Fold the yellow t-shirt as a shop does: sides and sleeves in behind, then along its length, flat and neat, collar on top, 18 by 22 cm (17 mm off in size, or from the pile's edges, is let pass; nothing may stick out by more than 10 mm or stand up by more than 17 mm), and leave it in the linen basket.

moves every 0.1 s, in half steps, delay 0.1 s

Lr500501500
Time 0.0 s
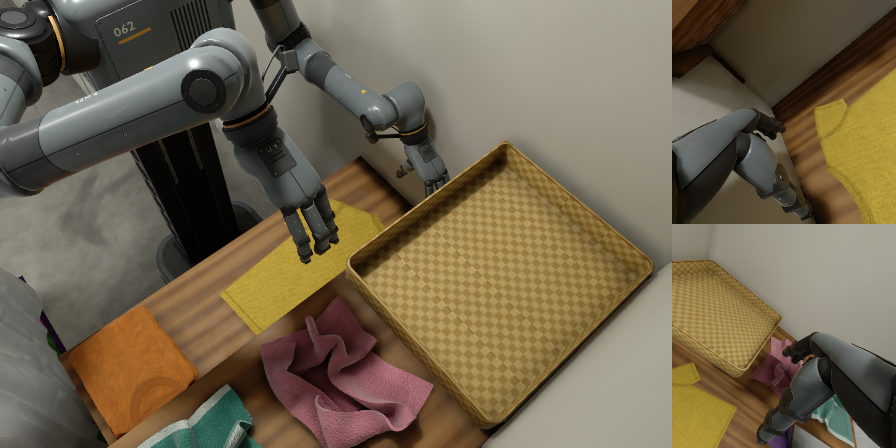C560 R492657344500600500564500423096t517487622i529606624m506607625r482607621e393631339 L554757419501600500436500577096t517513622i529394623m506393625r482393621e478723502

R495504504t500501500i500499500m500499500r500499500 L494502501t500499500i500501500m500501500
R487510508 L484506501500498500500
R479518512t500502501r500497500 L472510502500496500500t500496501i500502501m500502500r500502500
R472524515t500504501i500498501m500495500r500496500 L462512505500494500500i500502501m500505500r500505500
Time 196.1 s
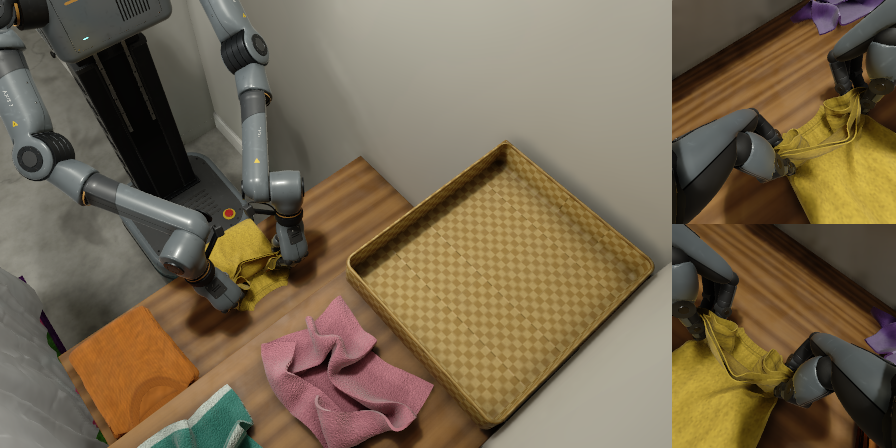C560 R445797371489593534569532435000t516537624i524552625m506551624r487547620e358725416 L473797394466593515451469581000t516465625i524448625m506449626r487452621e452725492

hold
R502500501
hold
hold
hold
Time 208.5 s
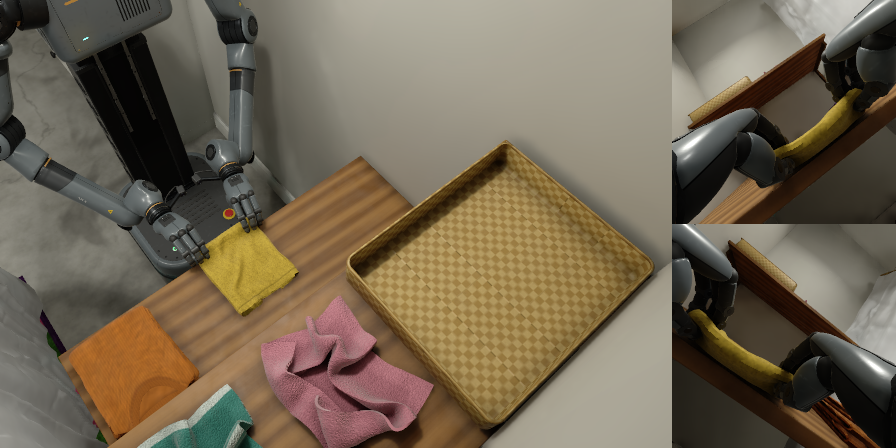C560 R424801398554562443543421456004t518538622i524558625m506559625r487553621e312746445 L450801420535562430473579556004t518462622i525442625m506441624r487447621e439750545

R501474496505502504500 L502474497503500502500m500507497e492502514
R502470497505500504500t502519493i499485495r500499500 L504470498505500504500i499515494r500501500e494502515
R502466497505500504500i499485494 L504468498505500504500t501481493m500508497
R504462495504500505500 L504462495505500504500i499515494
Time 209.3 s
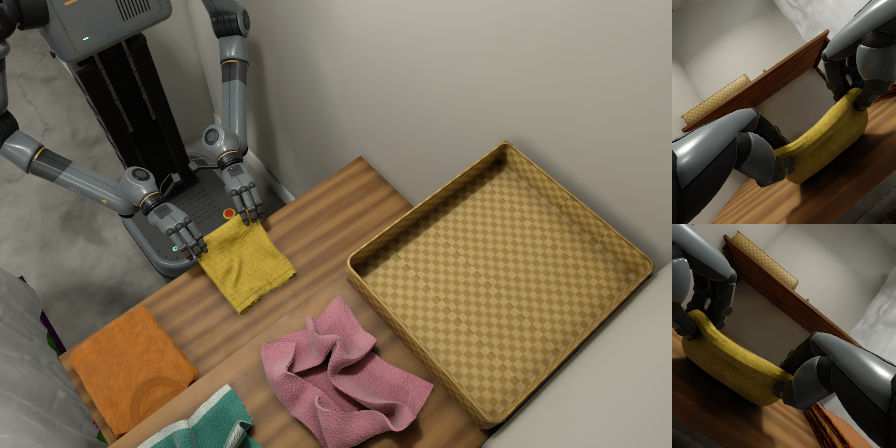C560 R426787396550570448548428449003t518538623i524557625m506558625r487551621e307747452 L452787418531570435468572562004t518462623i524442625m506442625r487449621e431752550

R506448492508500506500r500499500 L505448494506500505500e445508497
R504448491505502506500t502521492 L507446493506500505500e467506494
R506446492505502506500 L509446491506500505500e500502490
R509448491507500507500i499484494 L508448489506500505500e523498489
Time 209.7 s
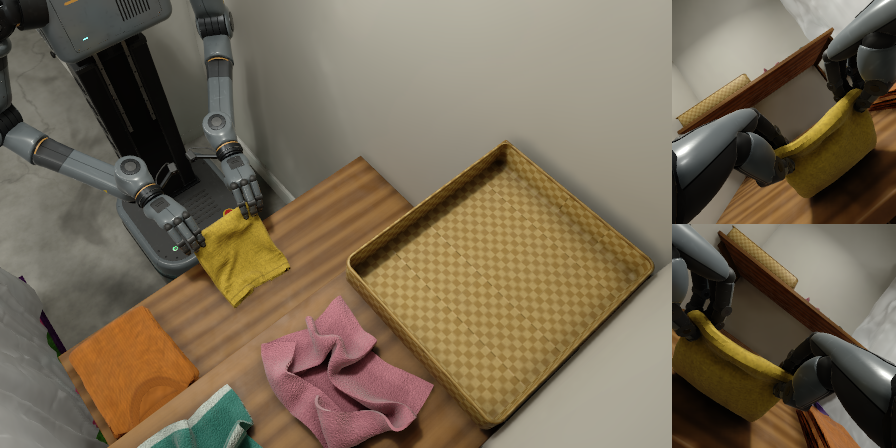C560 R427776394546575452551433445003t518538623i524557625m506557625r487550621e308749457 L453775416528574439464567565004t518462623i524442625m506442625r487449621e424753550

R510448490507500507500m500491496 L508450489508500506500
R509450491508500506500 L507450490508500506500
R507450490508500506500t502522491 L505450489508500506500
R507450490505500506500 L505450489506500505500
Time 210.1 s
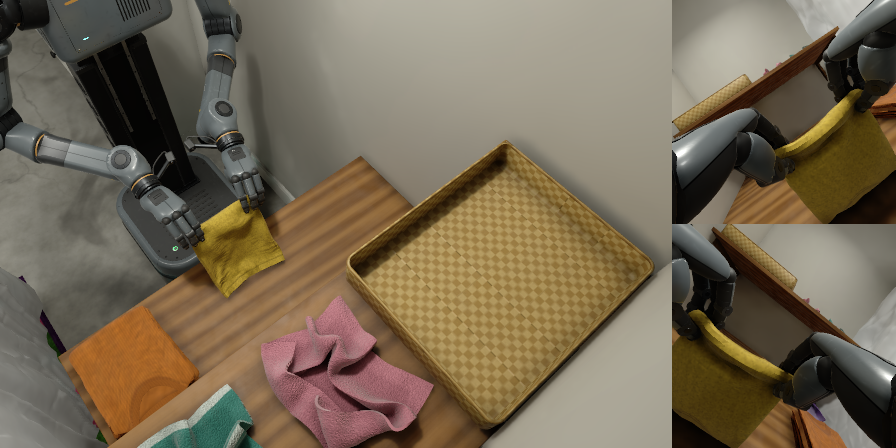C560 R429765392543579457554439442003t518537623i524557625m506557625r487550621e309747450 L454765414524579443461561569004t518462623i524442625m506442625r487449621e432752547

R509452491505500506500 L507452490506500505500
R507456493506500505500 L507456490506500505500
R506460492506500505500r500499500e510488463 L507458490506500505500
R506462492505500506500e511488464 L506460492506500505500
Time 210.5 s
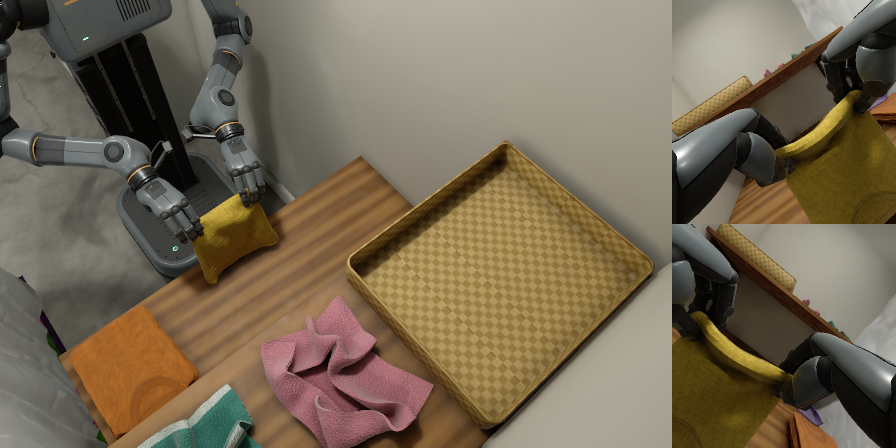C560 R430755391540583461556444439003t518537623i524557625m506557625r487550621e311745442 L456755412521582447459556572004t518462623i524442625m506442625r487449621e439750542

R507466493504500505500e512490469 L506464492505500504500
R505470494503500502500 L506470495505500504500
R505474494503500502500 L506474495
R504476495503500502500 L504476495503500502500
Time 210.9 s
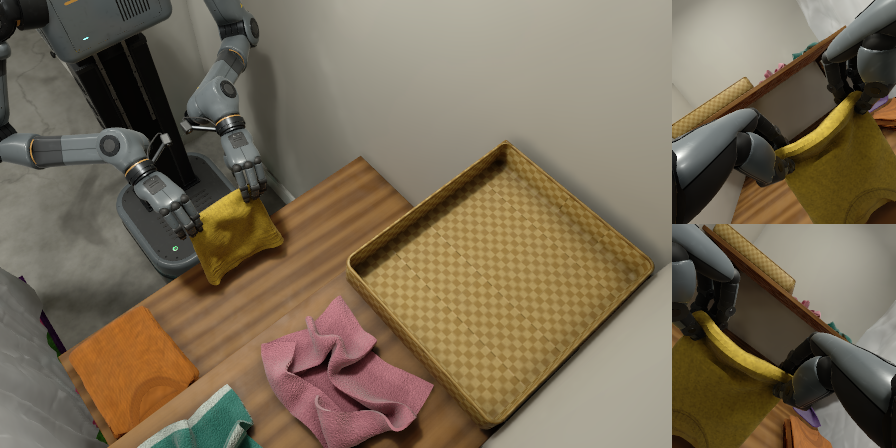C560 R431748389537585463558448437003t518537623i524557625m506557625r487549621e314743437 L457748411519585451457552574004t518462623i524442625m506442625r487449621e443749538

R502482497503500502500 L501482496
hold
hold
hold
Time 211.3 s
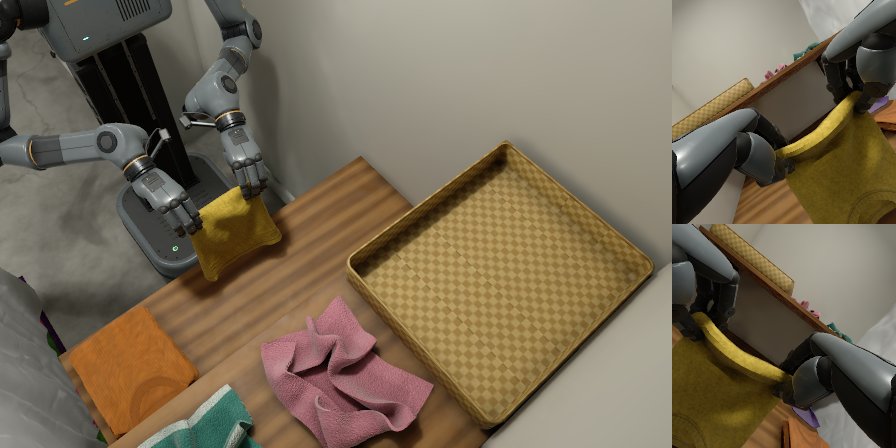C560 R432746389536586465559450436003t518537623i524557625m506557625r487549621e315743435 L457745410518586452457551574004t518462623i524443625m506442625r487449621e443749536

hold
hold
hold
hold
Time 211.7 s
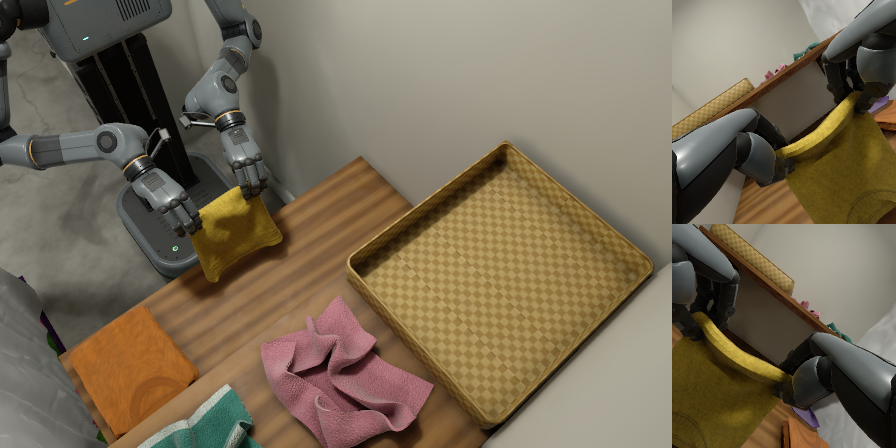C560 R432746389536586465559450436003t518537623i524557625m506557625r487549621e315743435 L457745410518586452457551574004t518462623i524442625m506442625r487449621e443749536

hold
hold
hold
hold
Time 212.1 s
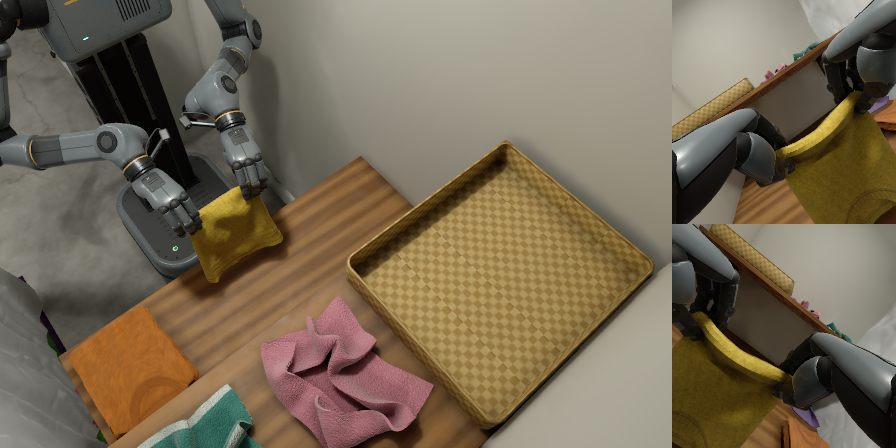C560 R432746389536586465559450436003t518537623i524557625m506557625r487549621e315743435 L457745410518586452457551574004t518462623i524443625m506442625r487449621e443749536

hold
hold
hold
hold
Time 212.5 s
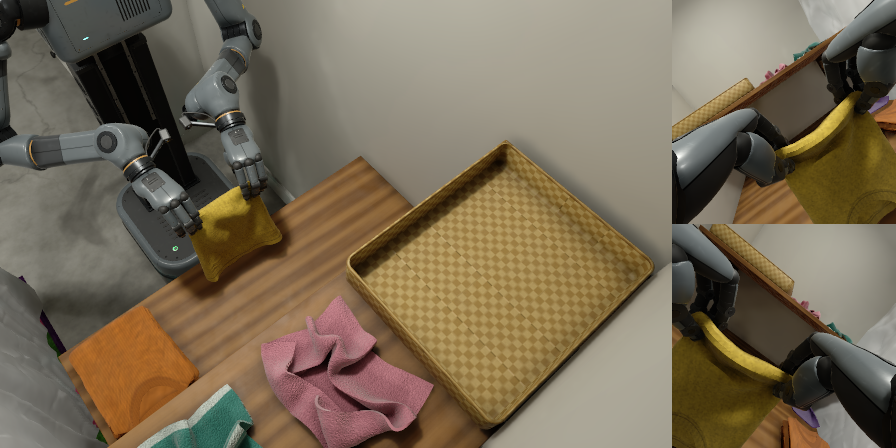C560 R432746389536586465559450436003t518537623i524557625m506557625r487549621e315743435 L457745410518586452457551574004t518462623i524442625m506442625r487449621e443749536

hold
hold
hold
hold
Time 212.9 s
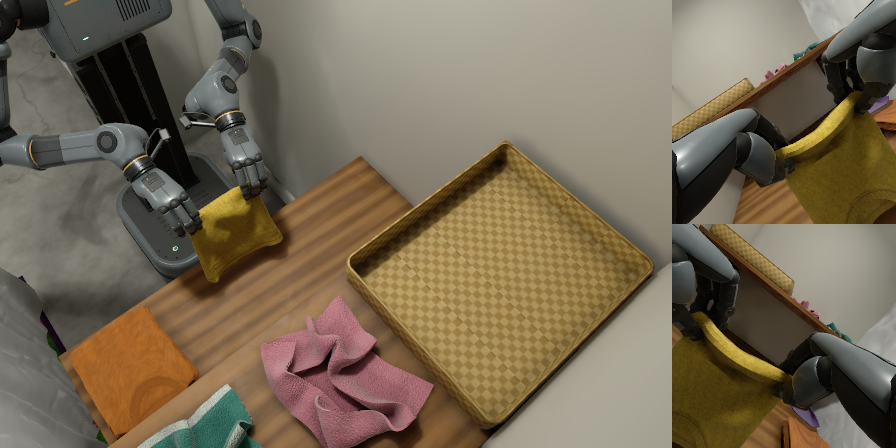C560 R432746389536586465559450436003t518537623i524557625m506557625r487549621e315743435 L457745410518586452457551574004t518462623i524443625m506442625r487449621e443749536

hold
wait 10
Le482506497
Le457514494
Le443516491
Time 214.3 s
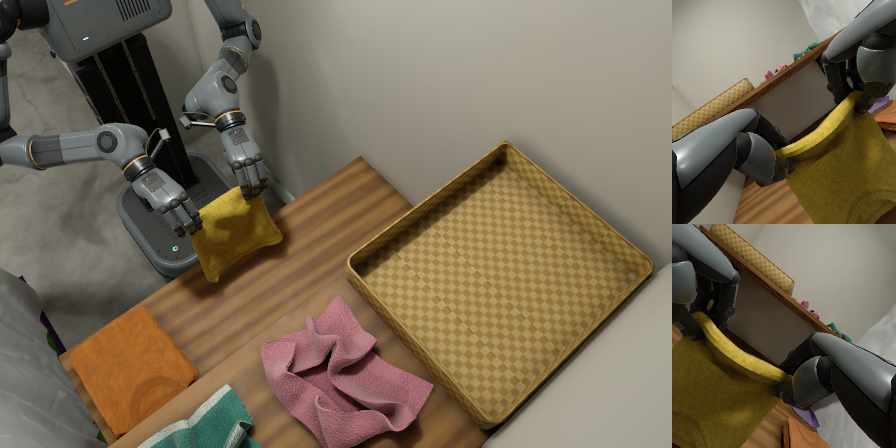C560 R432746389536586465559450436003t518537623i524557625m506557625r487549621e315743435 L458745410518586452457551574004t518462623i524443625m506442625r487449621e439750535

Le445514490
hold
hold
hold
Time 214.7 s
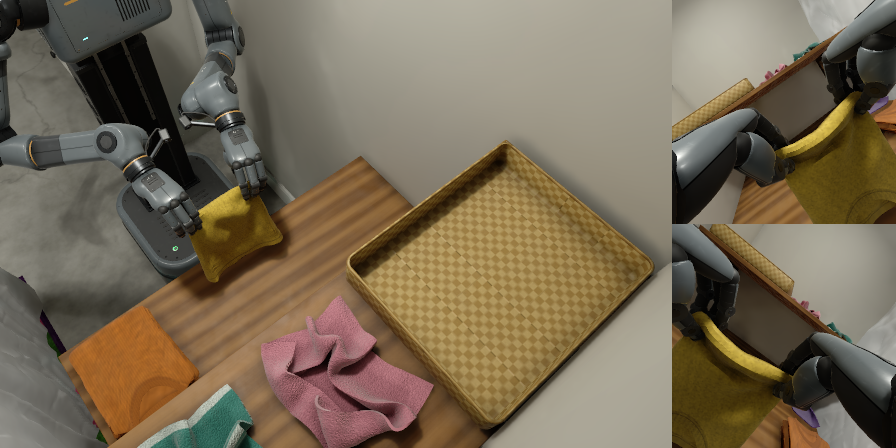C560 R431746389536586465559450436003t518537623i524557625m506557625r487549621e315743435 L457745410518586452457551574004t518462623i524443625m506442625r487449621e432752534

L502500501
R500498500 L500498500
R500490500e501490498 L500490500e496492499
R500480500e501480498 L500480500e496480499
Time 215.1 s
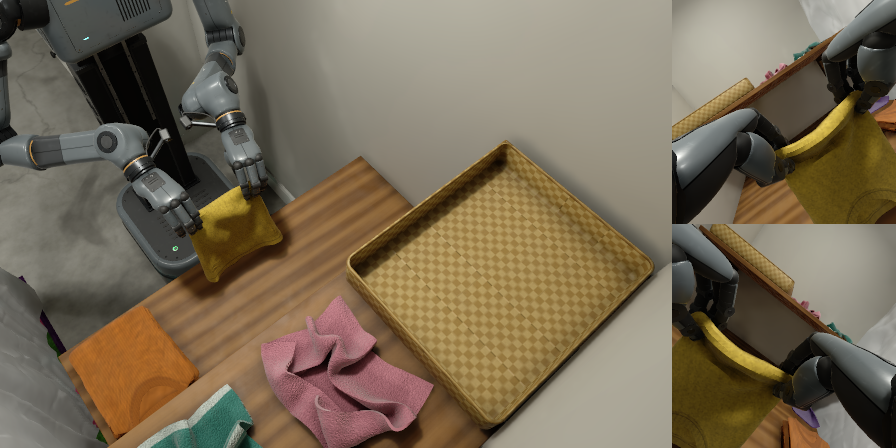C560 R432745389536586465559450436003t518537623i524557625m506557625r487549621e315742435 L458745410518586452457551574004t518462623i524442625m506442625r487449621e432751534

R499470502e500468500 L499470502e499468502
R499460502e500460500 L499460502e500460500
R499450502e501456498 L500450500e502456497
R500446500e504456495 L500446500e504456495
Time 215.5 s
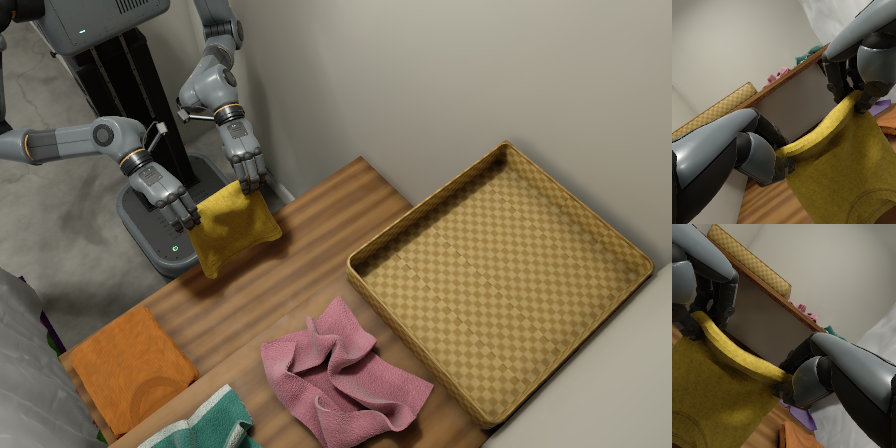C560 R432738389536586465559450436003t518537623i524557625m506557625r487549621e315734435 L458738410518586452457551574004t518462623i524442625m506442625r487449621e432743534

R500452500e502456497 L500452500e501458498
R500458500e501458498 L500458500e500458500
R500460500e500458500 L500460500e500458500
R500458500e500458500 L499458502e500458500
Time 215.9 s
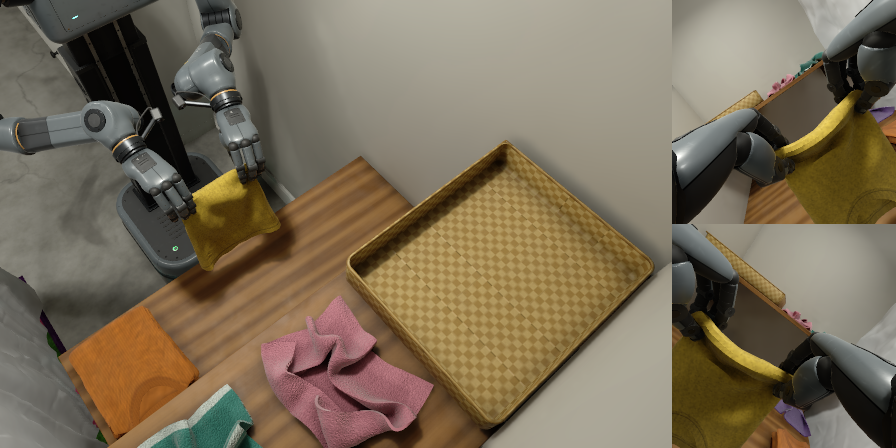C560 R432727389536586465559450436003t518537623i524557625m506557625r487549621e315725434 L458727410518586452457551574004t518462623i524442625m506442625r487449621e432734533

R500456500e500458500 L499456502e500458500
R500460500e500458500 L500460500e500458500
R500460500e500458500 L500460500e500458500
R500458500e500458500 L500458500e500458500
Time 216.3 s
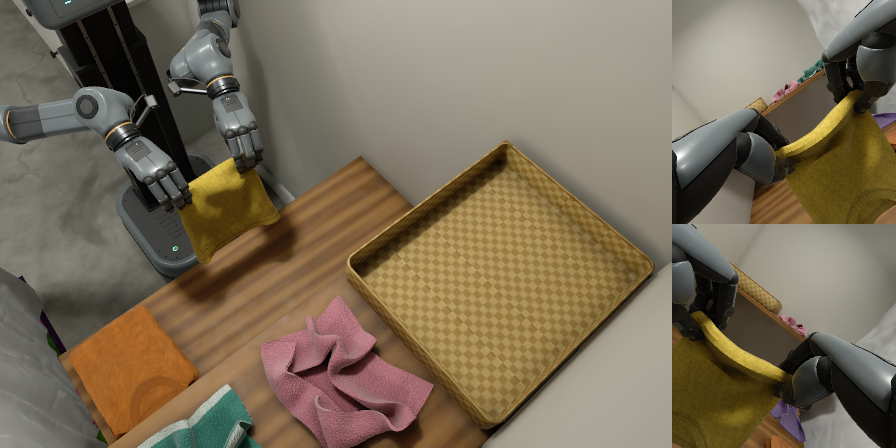C560 R432718389536586465559450436003t518537623i524557625m506557625r487549621e315716434 L458718410518586452457551574004t518462623i524442625m506442625r487449621e432725534

R499458502e500458500 L500458500e500458500
R499456502e500458500 L500456500e500458500
R500458500e500458500 L500458500e500458500
R500458500e501458498 L499458502e500458500
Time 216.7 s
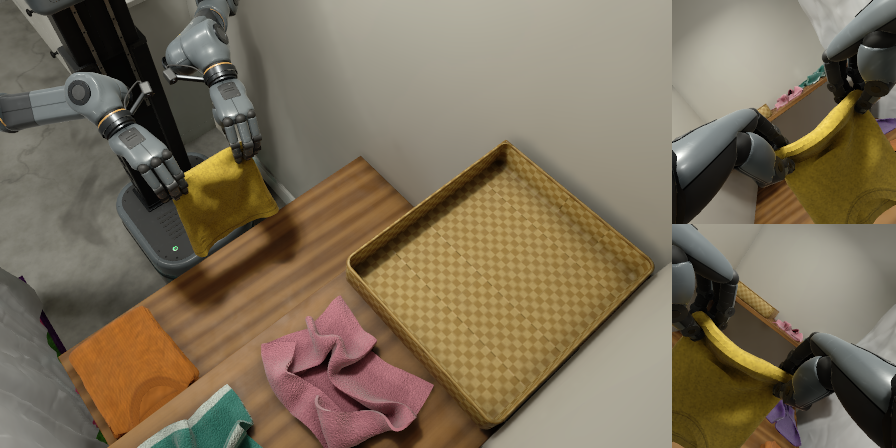C560 R432709389536586465559450436003t518537623i524557625m506557625r487549621e315706434 L458709410518586452457551574004t518462623i524442625m506442625r487449621e432716533

R500460500e500460500 L499460502e500460500
R500460500e500460500 L500460500e500460500
R500464500e499460502 L500462500e500460500
R500468500e498460503 L500468500e498460503
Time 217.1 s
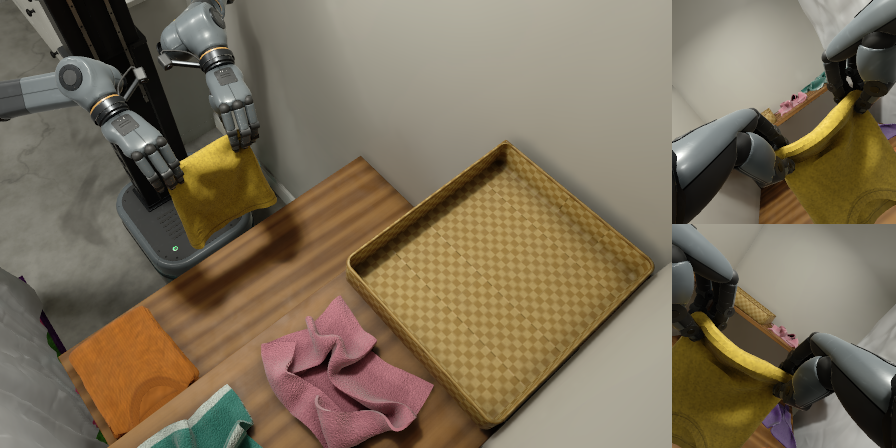C560 R432700389536586465559450436003t518537623i524557625m506557625r487549621e315698434 L458700410518586452457551574004t518462623i524442625m506442625r487449621e432707533

R499480502e499470504 L500480500e496468505
R500490503e499486502
Re500498500 L500498500
L500498500
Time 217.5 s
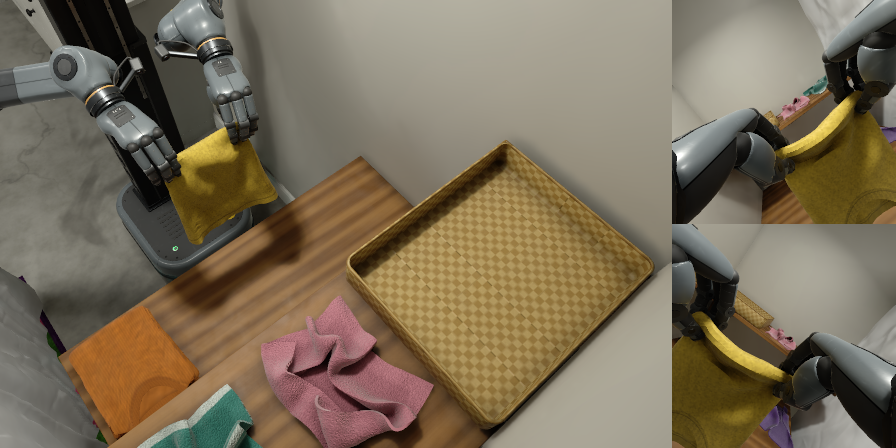C560 R432697389536586465559450436003t518537623i524557625m506557625r487549621e315694435 L458697410518586452457551574004t518462623i524442625m506442625r487449621e432703534

hold
hold
hold
hold
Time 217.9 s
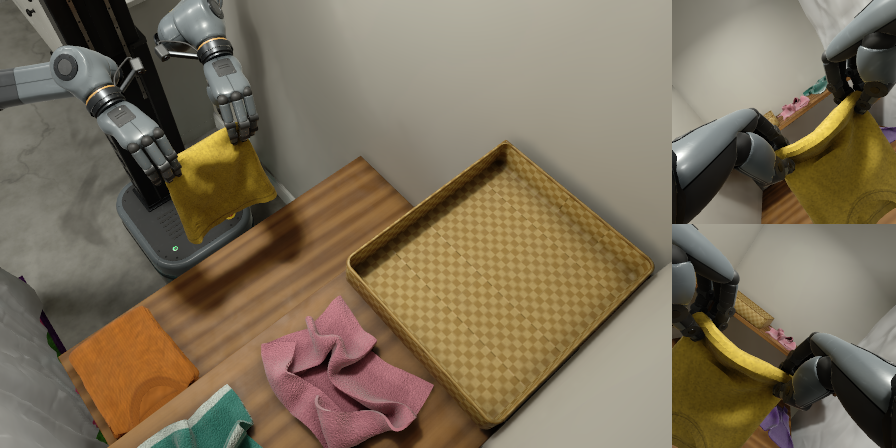C560 R432697389536586465559450436003t518537623i524557625m506557625r487549621e315694435 L458697410518586452457551574004t518462623i524442625m506442625r487449621e432703534

hold
hold
hold
hold
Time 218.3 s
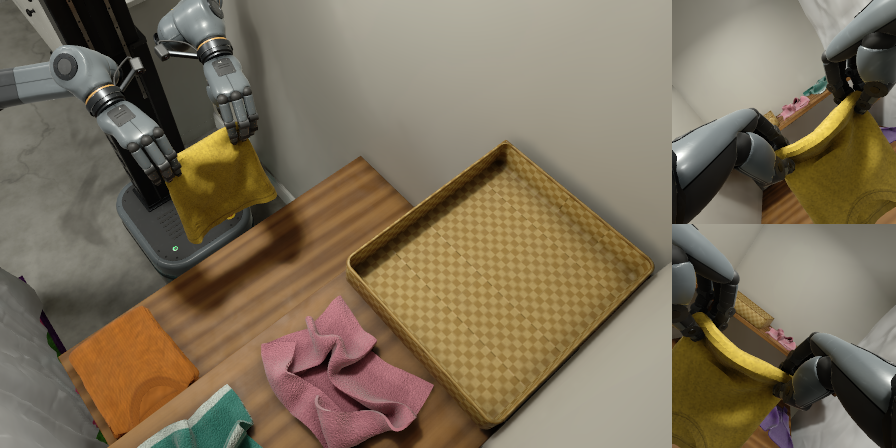C560 R432697389536586465559450436003t518537623i524557625m506557625r487549621e315694435 L458697410518586452457551574004t518462623i524442625m506442625r487449621e432703534

hold
hold
hold
hold
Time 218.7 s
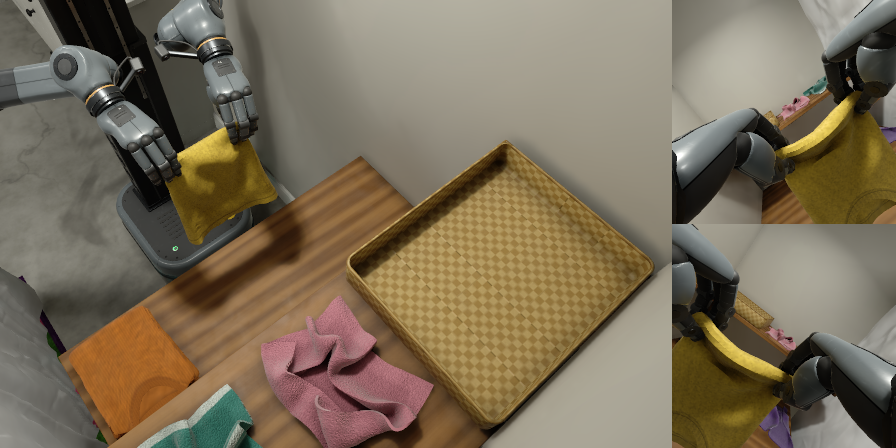C560 R432697389536586465559450436003t518537623i524557625m506557625r487549621e315694435 L458697410518586452457551574004t518462623i524442625m506442625r487449621e432703534

hold
hold
hold
hold
hold
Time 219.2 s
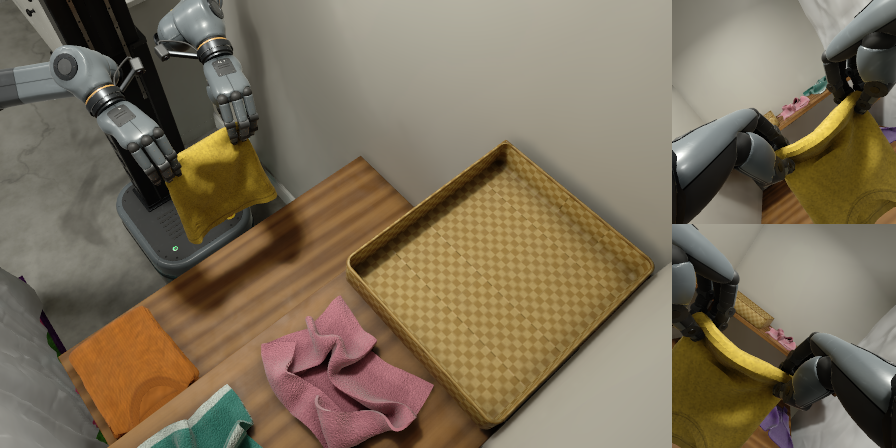C560 R432697389536586465559450436003t518537623i524557625m506557625r487549621e315694435 L458697410518586452457551574004t518462623i524442625m506442625r487449621e432703534

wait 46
R502494501 L502494501e512498501
R503490502 L505490504e523494502
R506482505 L506482505e529492501
R510476507 L510476507502500501500e530492499
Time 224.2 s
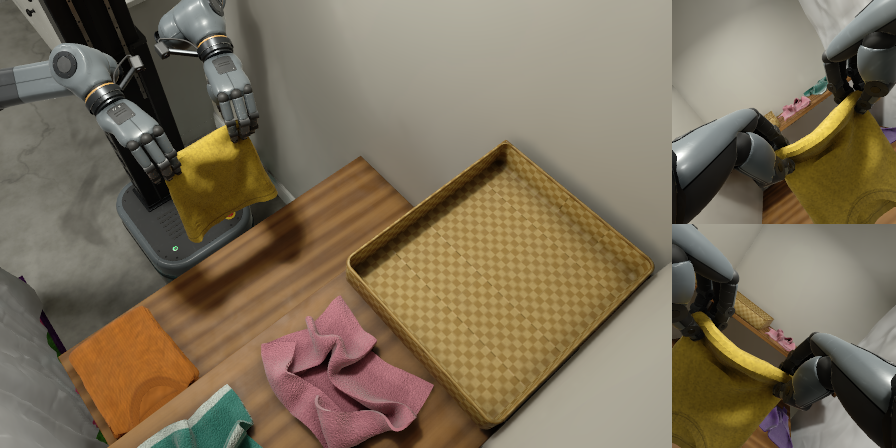C560 R432695389536586465559450436003t518537623i524557625m506557625r487549621e316694434 L458695411518586452457551574004t518462623i524442625m506442625r487449621e436702534

R513470507502500501500 L513468507e528492495
R514466508 L516464509e522494494
R516458509 L517460510
R519454511502500501500 L519454511
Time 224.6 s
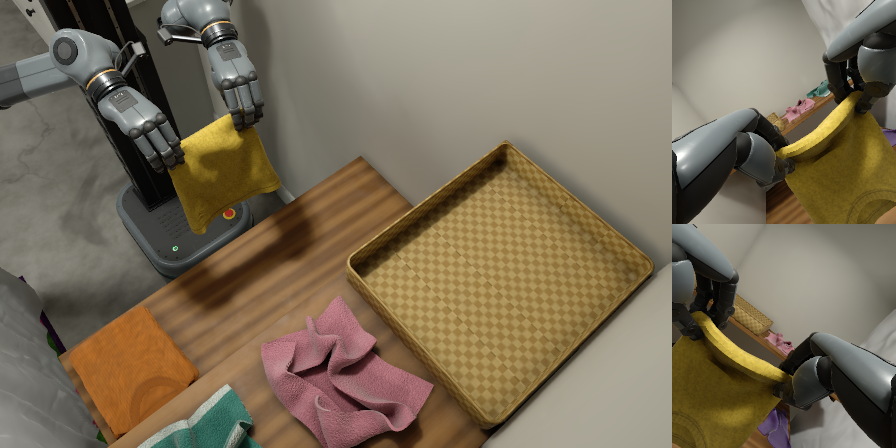C560 R435687391536587465559450436003t518537623i524557625m506557625r487549621e321693431 L462687413517586452457550575004t518462623i524443625m506442625r487449621e441701533

R522450514 L524448515502500501500
R526446516 L526446516
R527442517500500503500 L530444517502500501500
R529442518 L532442518
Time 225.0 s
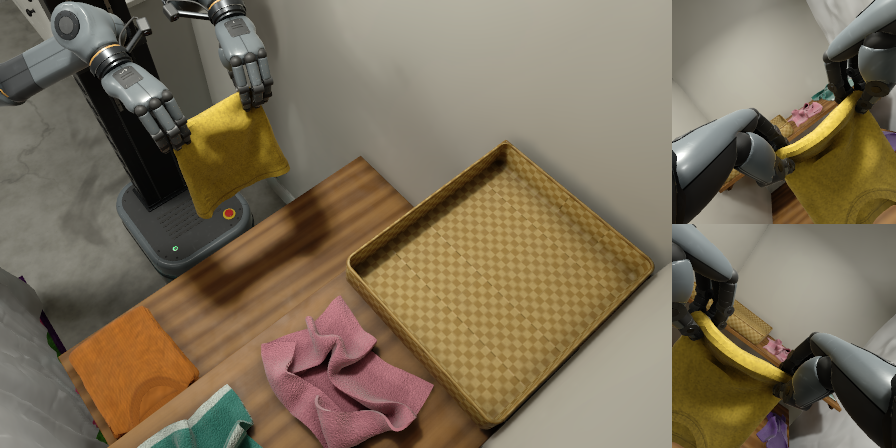C560 R441676394535587466559452436003t518537623i524557625m506557625r487549621e332692427 L467676416517587453456549575004t518462623i524443625m506442625r487449621e446698530

R533440519502500501500e559480476 L532438521502502501500
R535440520 L532438521
R534438522502500501500 L534438522502500501500
R535440523 L535440523
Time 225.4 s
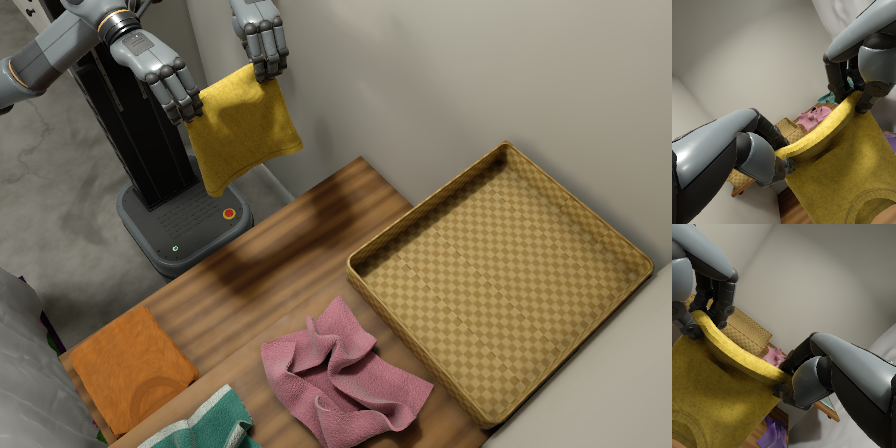C560 R448663398534588467560453435003t518537623i524557625m506557625r487549621e345687423 L474663420516587454456548576004t518462623i524443625m506442625r487449621e453694527

R537440524502500501500 L538440525502500501500
R537444524 L538442525503500502500
R538444525502498501500 L538444525
R537448524503498502500 L537448524502500501500
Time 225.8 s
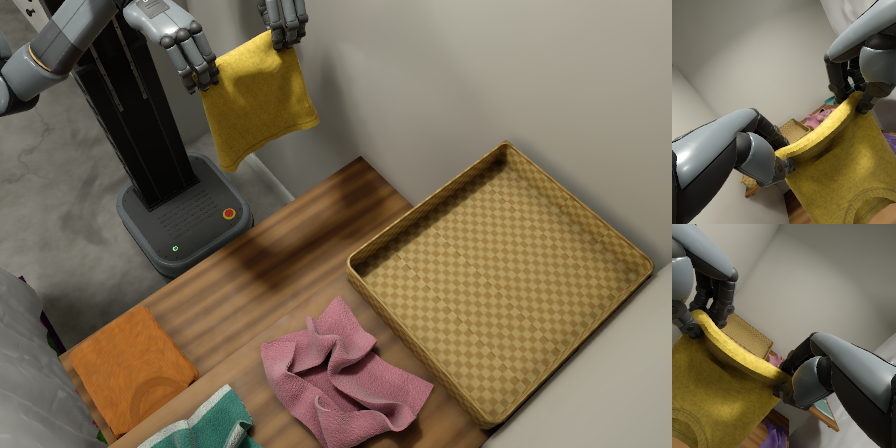C560 R456651403533589468560454435003t518537623i524557625m506557625r487549621e360680421 L482651426515588455455546577004t518462623i524443625m506442625r487449621e460689523

R537450524 L537450524502500501500
R534454525502500501500e551458495 L535454523
R532458523e541452485 L534458522502500501500
R531462522502500501500e533450482 L531460522
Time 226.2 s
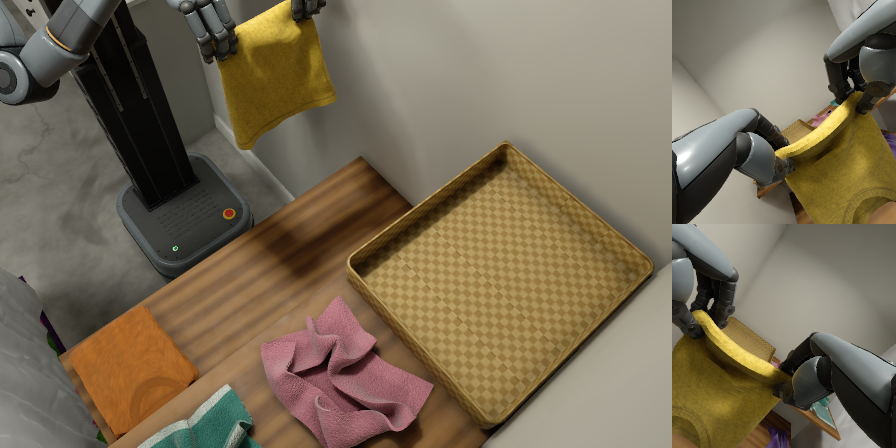C560 R464641409532590470561456434003t518537623i524557625m506557625r487549621e371671420 L490641431514589456455545577003t518462623i524443625m506442625r487449621e465684520

R527468517e531458491 L528466520502500501500i499515494
R524472515e530468499 L526470516
R521478515e523472499 L519476514
R517480514502500501500e518470496 L516480512
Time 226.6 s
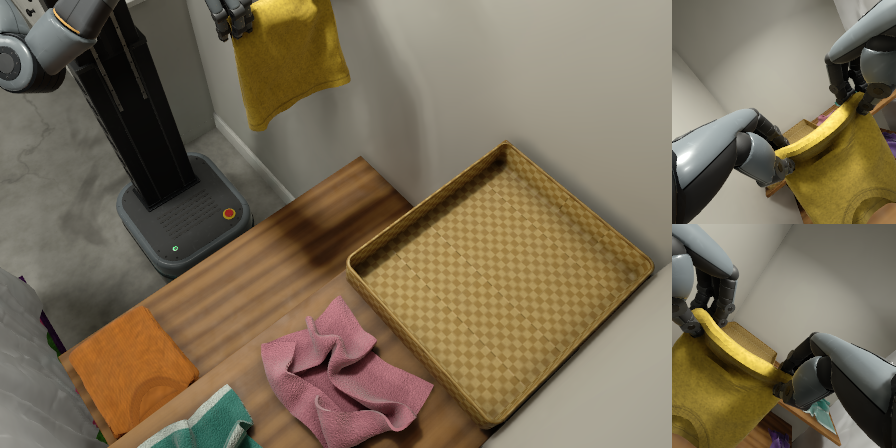C560 R469635412531590470561457434003t518537623i524557625m506557625r487549621e377663418 L496635435513589457454544578003t518462623i524443625m506442625r487449621e469680519

R512484511e510474493 L513484509
R506490505e504480491 L508490506502500501500
R503496502 L503496502
R500498500
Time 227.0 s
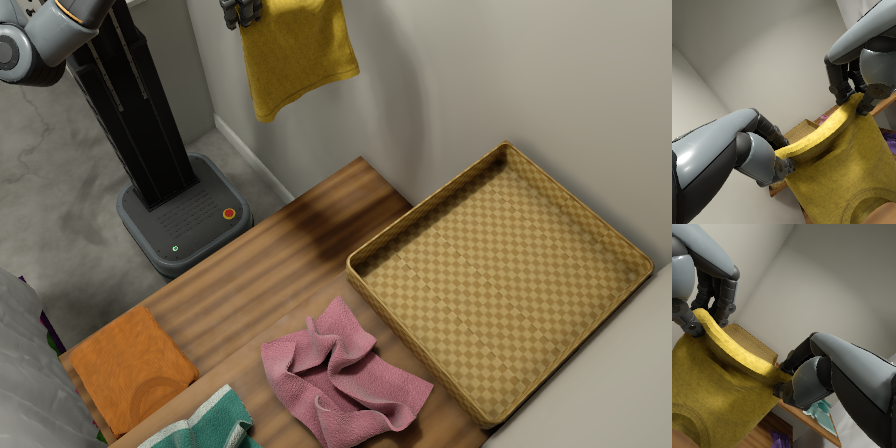C560 R471633414531590471561458433003t518537623i524557625m506557625r487549621e379659417 L498632436512590458454543578003t518462623i524443625m506442625r487449621e471678518

hold
hold
hold
hold
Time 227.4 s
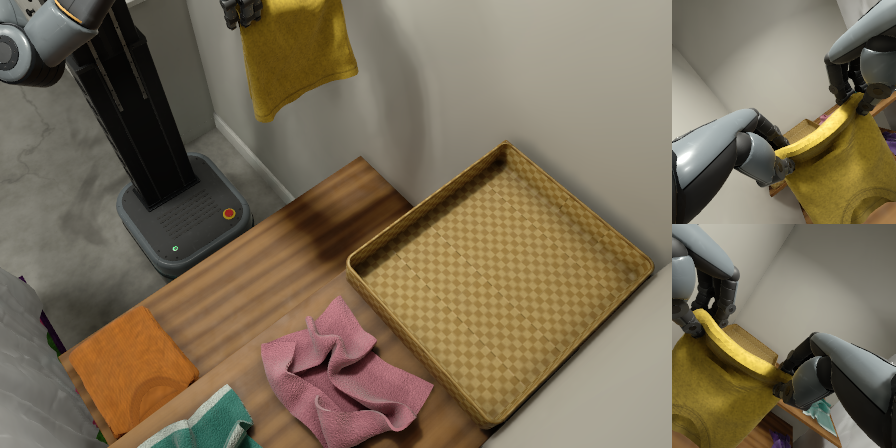C560 R471633414531590471561458433003t518537623i524557625m506557625r487549621e379659417 L498632436513590458454543578003t518462623i524443625m506442625r487449621e471678518

hold
Le489504487
Le477510471
Le471512465
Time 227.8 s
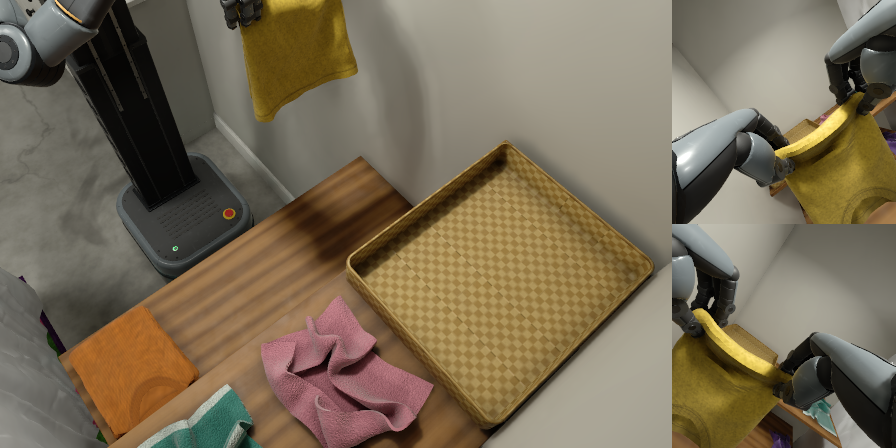C560 R471633414531590471561458433003t518537623i524557625m506557625r487549621e379659417 L498632436512590458454543578003t518462623i524443625m506442625r487449621e470678517

hold
hold
hold
hold
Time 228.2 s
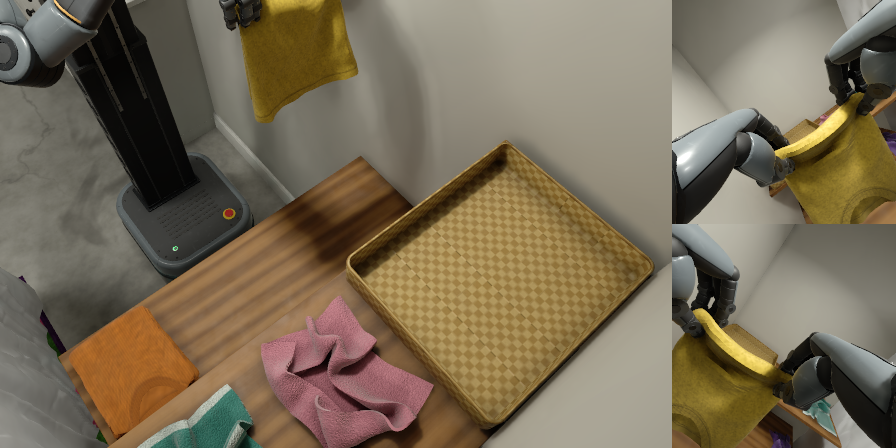C560 R471633414531590471561458433003t518537623i524557625m506557625r487549621e379659417 L498632436513590458454543578003t518462623i524443625m506442625r487449621e466680513

hold
hold
hold
hold
R500502500 L500504500e496506495
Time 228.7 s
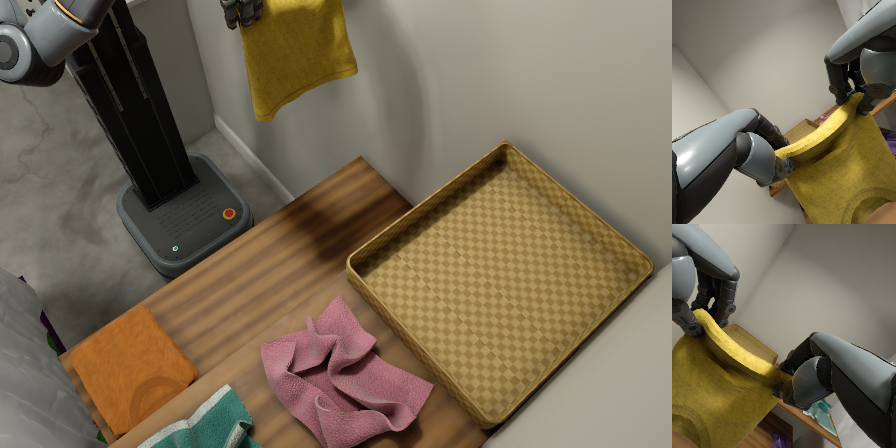C560 R471633414531590471561458433003t518537623i524557625m506557625r487549621e379659417 L498632436513590458454543578003t518462623i524443625m506442625r487449621e466680513

R500514500e500514500 L499514502e496516495
R500530500e500530500 L499530502e497532498
R500544500e497542500 L500544500e496544502
R500550500e496548499 L501550498e496548505
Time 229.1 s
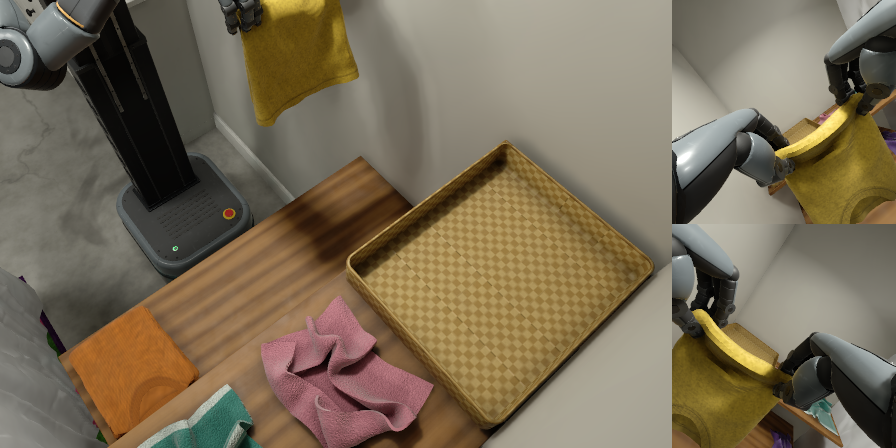C560 R471636414531590471561458433003t518537623i524557625m506557625r487549621e379662417 L498636436513590458454543578003t518462623i524443625m506442625r487449621e466683512

R500546500e497544500 L500546500e498544503
R500540500e500540500 L500540500e500540500
R499538502e500540500 L499538502e501540498
R499536502e501540498 L499536502e503540500
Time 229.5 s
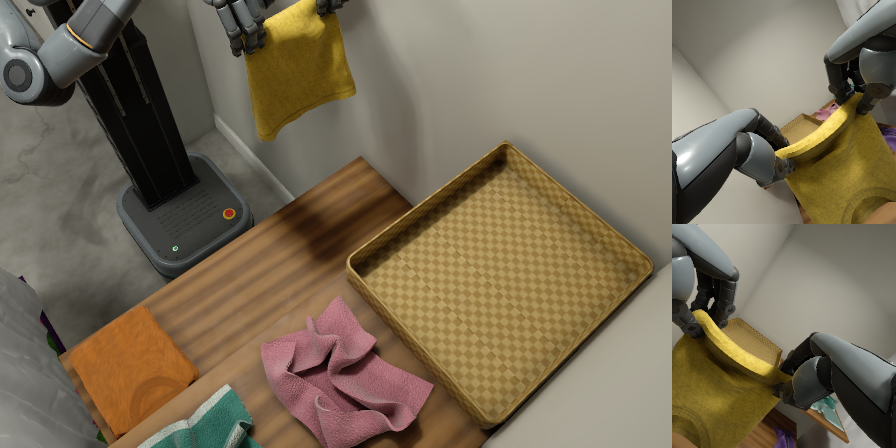C560 R471647414531590471561458433003t518537623i524557625m506557625r487549621e378674417 L498647436512590458454543578003t518462623i524443625m506442625r487449621e465695513

R498530499e504536498 L500530500e506534495
R498516499e503520500 L500514500e505520494
hold
R499498502
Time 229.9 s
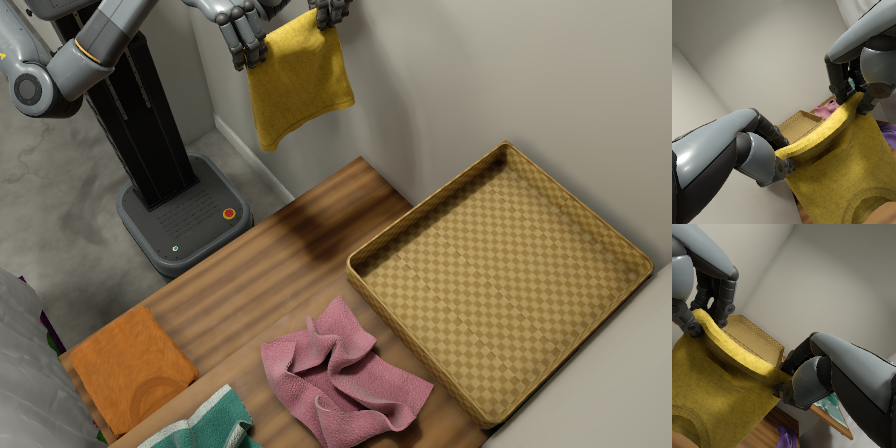C560 R471653414531590471561457433003t518537623i524557625m506557625r487549621e379679417 L498652436513590458454543578003t518462623i524443625m506442625r487449621e466700512

hold
hold
hold
L501502498
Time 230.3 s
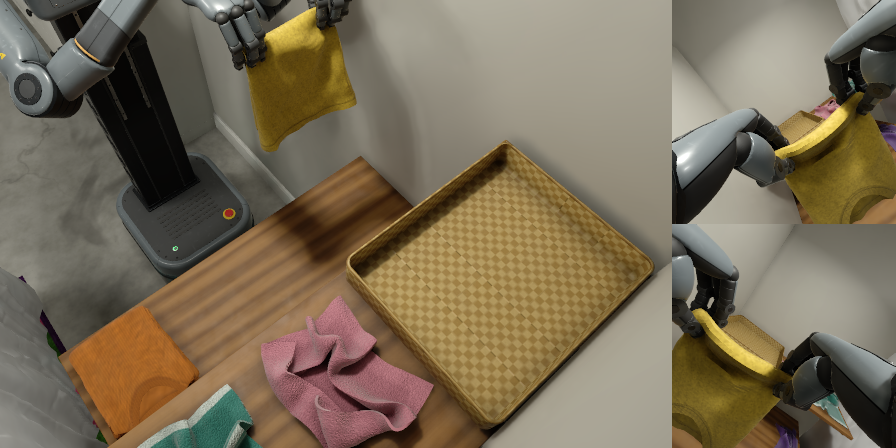C560 R471652414531590471561457433003t518537623i524557625m506557625r487549621e379679417 L498652436513590458454543578003t518462623i524443625m506442625r487449621e466700512

B503500500
B510500500
B519500500
B528500500
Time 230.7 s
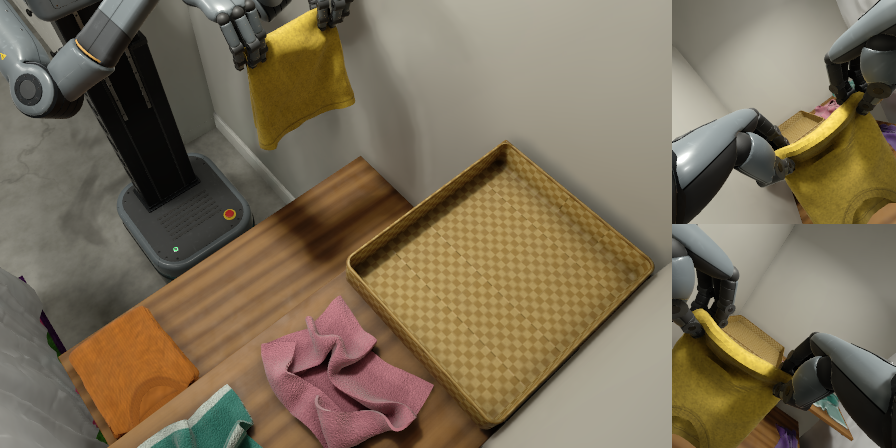C560 R472652413531590470561457433003t518537623i524557625m506557625r487549621e381679414 L499652435513590457454543578003t518462623i524443625m506442625r487449621e468700509

B537500500
B545500500
B552500500
R502502497 B557500500
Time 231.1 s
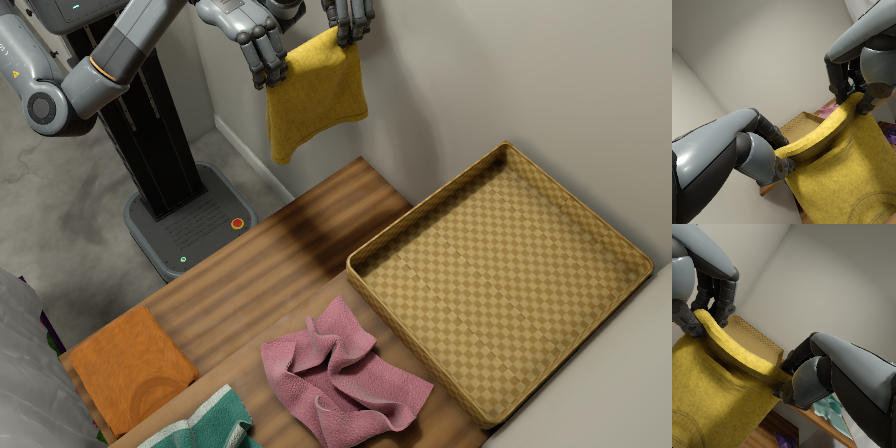C560 R484652399531590471561457433003t518537623i524557625m506557625r487549621e393679399 L510652421513590458454543578003t518462623i524443625m506442625r487449621e480700495

B560500500
B562500500
B562500500
B561500500
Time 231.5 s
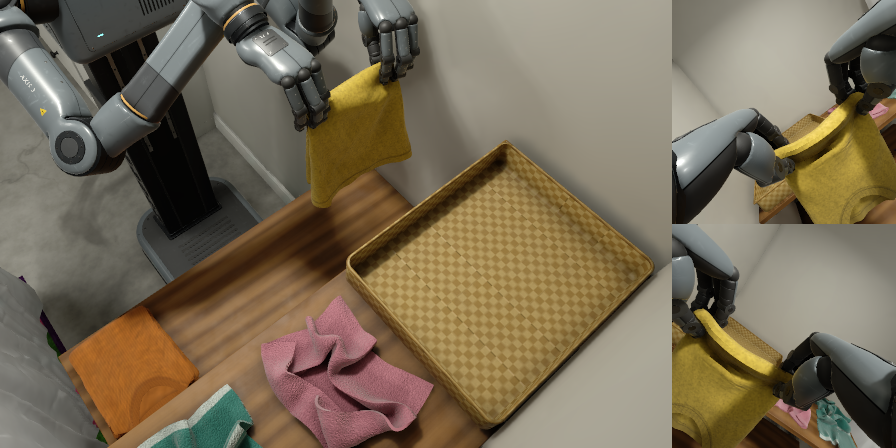C560 R501653379531590471561458433003t518537623i524557625m506557625r487549621e410679379 L527652401513590458454543578003t518462623i524443625m506442625r487449621e497700474

B559500500
B555500500
B550500500
B543500500
